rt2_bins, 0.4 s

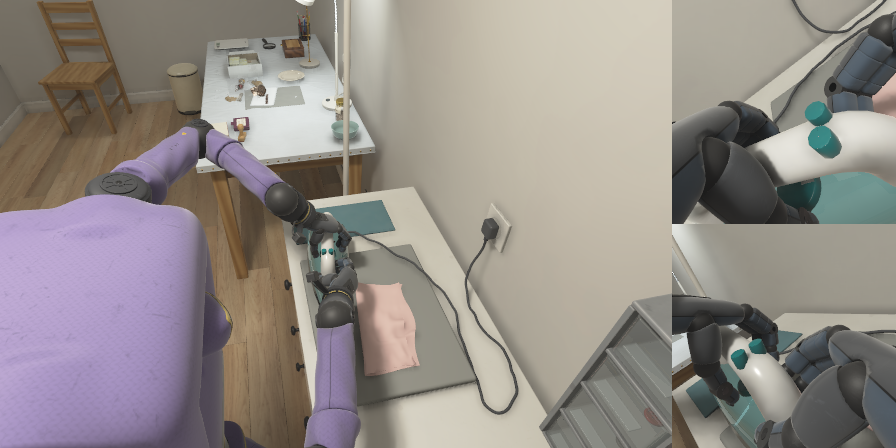R 445 246 933, -37 78 -50, 90 43 0, 29, tips 17 17 106, 26 62 107, 7 62 107. L 460 322 930, 0 0 -100, -98 -22 0, 51, tips 17 -7 106, 26 -73 107, 7 -73 107. Camera 339 -396 1652, 14 74 -66, 98 -20 -1

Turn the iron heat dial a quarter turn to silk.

0 128 128 128 128 128 128 220 130 144 119 128 116 121 128 120 125 127 127 128 127 127 126 99 128 128 128 128 128 128 128 128 128
